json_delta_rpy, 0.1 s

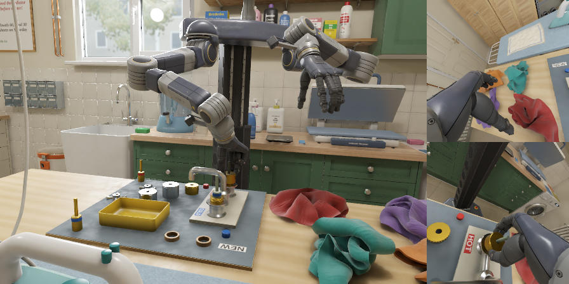R 398 -195 88, 0 0 -100, -66 75 0, 37, tips 15 21 124, 24 73 125, 6 74 125, -10 43 56, -22 41 51. L 545 -17 310, 0 0 -100, -100 0 0, 96, tips 15 12 123, 21 -106 124, 4 -106 125, -13 -107 122, -28 -104 102. Base. Camera 1223 -491 352, -94 28 -18, 28 96 3

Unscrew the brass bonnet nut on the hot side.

{"right": {"position": {"x": 0.3, "y": 0.0, "z": 0.2}, "rotation": {"roll": 0.0, "pitch": 0.0, "yaw": -0.5}, "grip": 0.25, "thumb": {"thumb_x": 1.0, "thumb_y": -7.0, "thumb_z": 1.0}, "index": {"index_x": -0.8, "index_y": 3.0, "index_z": 0.0}, "middle": {"middle_x": 0.0, "middle_y": 5.0, "middle_z": 1.0}}}
